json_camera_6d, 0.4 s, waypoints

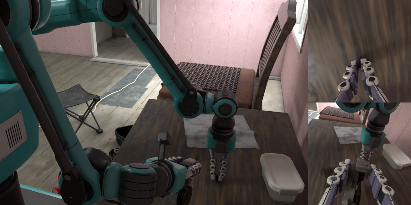R 85 164 759, 45 5 89, 86 22 -45, 40. L 205 233 941, 1 90 44, 97 10 -22, 7. Camera 1117, 0 -90 -45
{"right": {"position": [0.085, 0.164, 0.759], "rotation": [0.219, -0.974, -0.058, 0.864, 0.221, -0.453], "gripper": 0.040}, "left": {"position": [0.205, 0.233, 0.941], "rotation": [0.238, -0.434, 0.869, 0.971, 0.096, -0.218], "gripper": 0.007}}

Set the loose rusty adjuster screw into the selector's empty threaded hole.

{"right": {"position": [0.085, 0.163, 0.758], "rotation": [0.219, -0.974, -0.058, 0.864, 0.221, -0.453], "gripper": 0.031}, "left": {"position": [0.204, 0.218, 0.934], "rotation": [0.200, -0.427, 0.882, 0.980, 0.090, -0.178], "gripper": 0.000}}
